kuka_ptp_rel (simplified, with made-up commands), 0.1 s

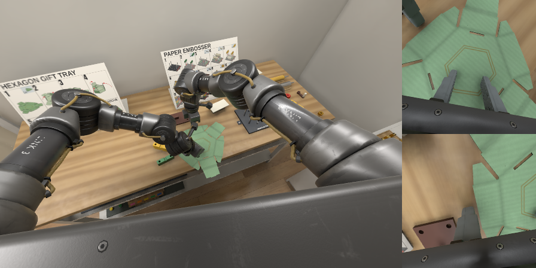R joints 80 -11 -125 41 -59 17 49, 601 -32 16, 0 0 -100, -98 -20 0, 0. L joints 73 8 -116 101 -37 -40 119, 458 -41 17, 34 -38 -86, -75 -67 0, 44. Torso joints 858. Base. Camera 117 -8 680, 53 -7 -85, -14 -99 0

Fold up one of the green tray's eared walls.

R: PTP_REL {A1 -0.04, A2 0.37, A3 0.36, A4 0.90, A5 0.02, A6 -0.68, A7 0.31}
L: PTP_REL {A1 0.01, A2 0.01, A3 0.00, A4 -0.04, A5 0.03, A6 0.06, A7 -0.03}
L: GRIP(44.3)
